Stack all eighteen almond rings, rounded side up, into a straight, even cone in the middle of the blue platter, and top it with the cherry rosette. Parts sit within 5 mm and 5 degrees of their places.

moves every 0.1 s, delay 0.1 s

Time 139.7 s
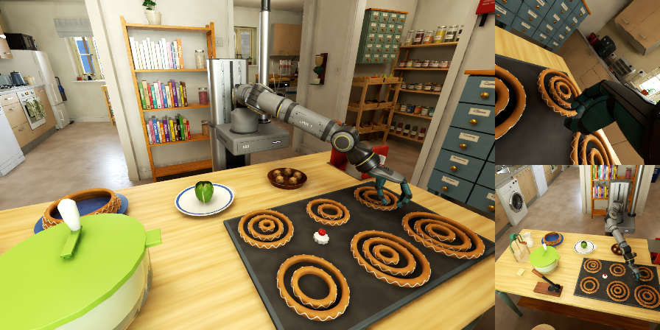C524 R600587379520597487581476446021t513523604i518556605m504556606e510527447

hold
hold
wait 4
R498499500
hold
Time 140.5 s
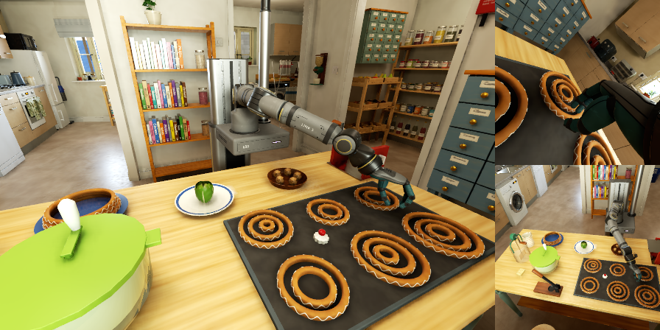C524 R602588379521597486581475448021t513523604i518556605m504556606e512529447

hold
hold
Ri500501500
Rt512504500i501511501m500504501
Rt532519494i502533498m499523504
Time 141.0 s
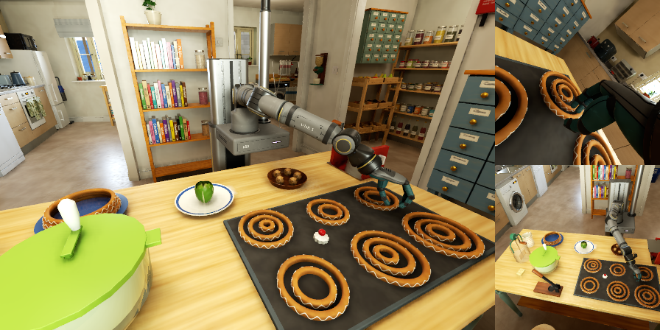C524 R601588379521597486581475448021t513523604i518556605m504557606e511529447

Rt542535481i504552485m499550496
Rt532547468i504550478m500561483
Rt505550462i502529483
Rt493534473i501512490m501521487
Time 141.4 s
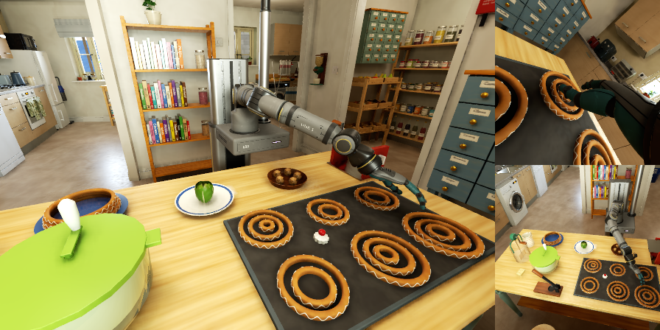C524 R601588379521597486581475448038t556552589i521605595m503602605e511529447

Rt493514488i500505495m500509492
Rt496501501i501500500m500498502
Rt496493509i502491508m500458516
Rt489488514i502484512m501418499
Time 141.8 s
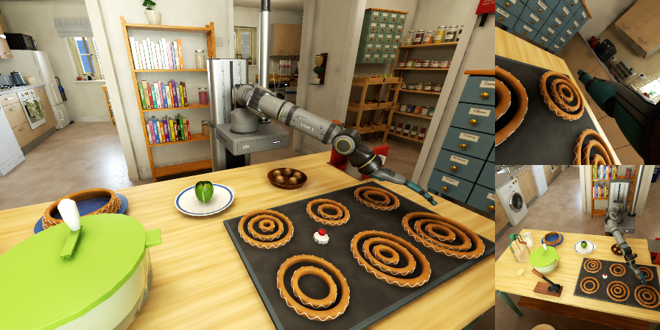C524 R601588379521597486581475448023t552583565i522617586m504622592e511529447

Rt481485513i502482512m501419465
Rt481488508i501487508m500450451
Rt486493502
Rt494498499i500494503m500498487
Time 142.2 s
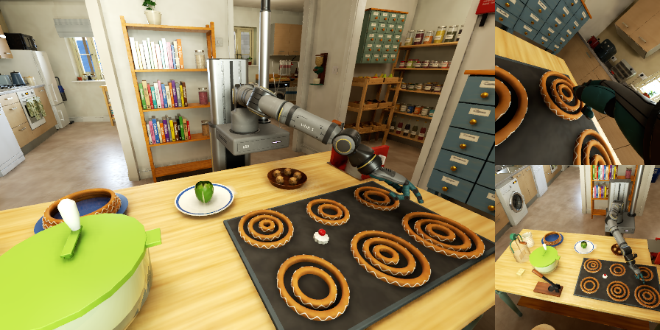C524 R601588379521597486581475448000t531569579i525598599m504534564e511529447

Rt498497501i500495502m500500494
R499502500t500498501m500501496
R500512499500499500500t501498501m500501497
R500524499t500499500
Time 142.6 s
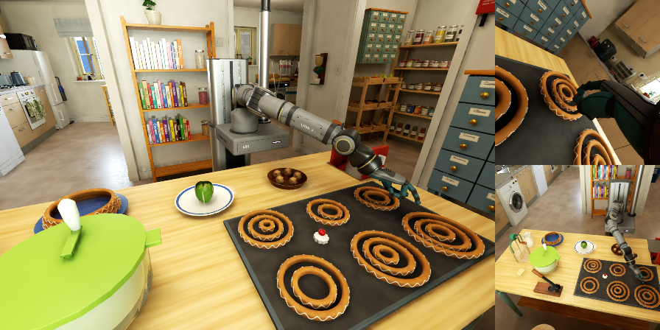C524 R601589379521597486581475448000t528566579i525593602m504533555e511529447

R500532499
R500533500
R500528500
R500522500500500500500
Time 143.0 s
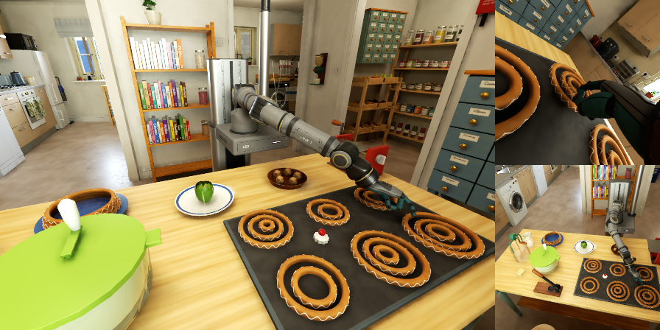C524 R601600379521597487582475448000t528566579i525592602m504534554e513536448

R498514500
R497509502
R496505502
R495504503
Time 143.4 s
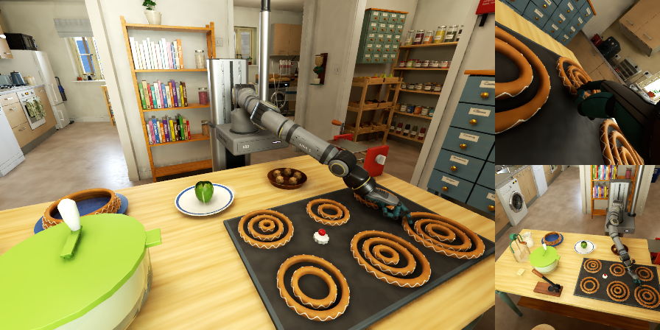C524 R601605380521597487582475448000t528566579i525593601m504534554e515541448

R488502507e482491495
R480501513i499498501e473481492
R474499517
R472499519
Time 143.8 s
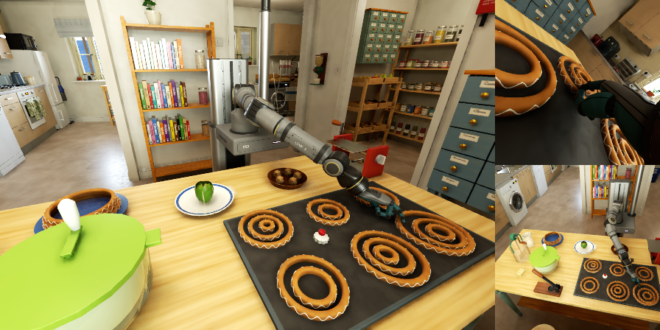C524 R597606382521597486582475448000t528566579i525594601m504534554e509538447

R471500519i500498501
R471500519i500497501
R472501519
R472500519
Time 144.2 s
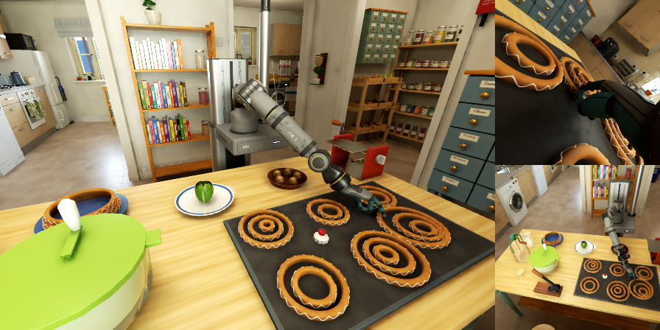C524 R586606389521597486582475449000t528566579i524593602m504534554e503523446

R471500518
R471500518
R471500518
R472500518
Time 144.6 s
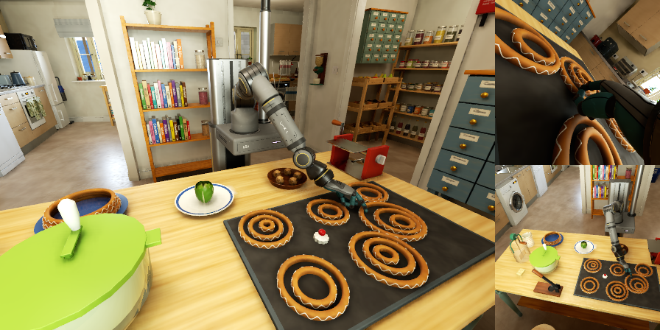C524 R576606395521597486582475448000t528566579i524593602m504534554e504511449

R472500518i500497502
R473500519
R472500519
R474499517
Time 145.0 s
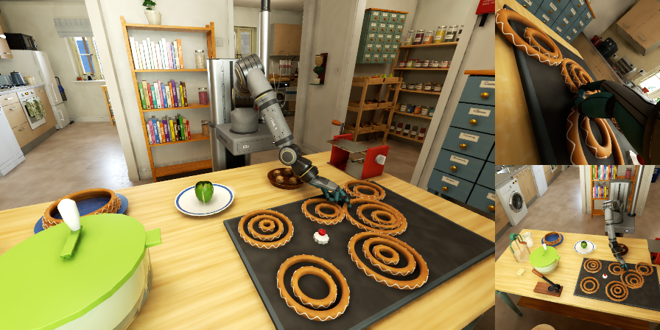C524 R567606401521597486582475448000t528566579i524594602m504534554e501504451

R483496511i500495501
R493490504i500494501
R500480500
R501471499i500499500
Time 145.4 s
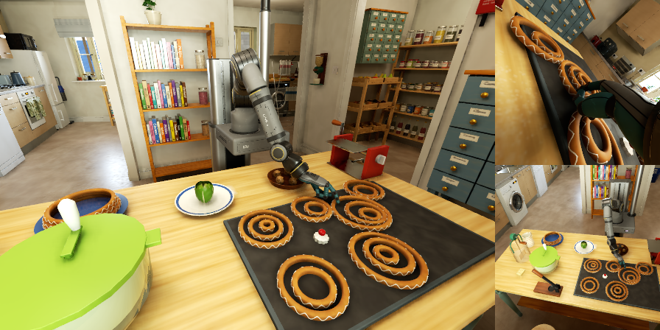C524 R560604405521597486582475448000t528566579i524590603m504534554e498500453

R501465499i500503499
R500466500i500504499
R500476500
R500488500i500502499
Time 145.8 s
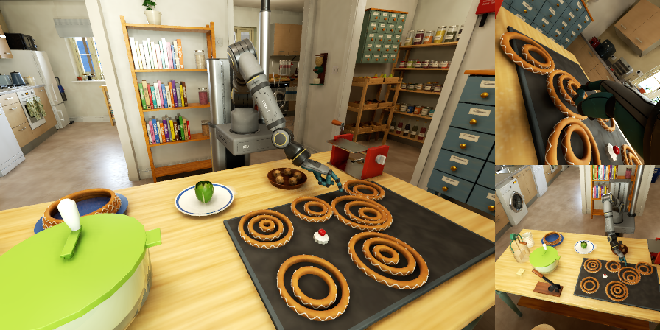C524 R561592405521597486582475448000t528566579i524591602m504534554e495493458

hold
Ri500501500
hold
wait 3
R500500500
